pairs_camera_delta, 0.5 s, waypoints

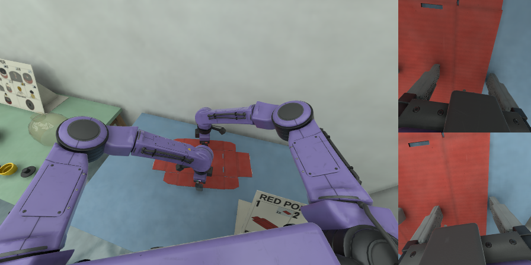R 26 67 798, 0 65 76, -1 -76 65, 94. L 11 212 685, 1 58 81, -17 80 -57, 94. Base. Head -8 52. Camera 686, 0 -62 -79

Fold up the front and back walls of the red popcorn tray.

R: position x=-4 y=+8 z=-17 rotation rx=+3.2 ry=-1.3 rz=+9.2 | L: position x=-1 y=-18 z=+5 rotation rx=-1.0 ry=-9.8 rz=-0.4 | base forward=+0 left=+0 turn_left=+0.0 | head pan=+0.1 tilt=-0.1
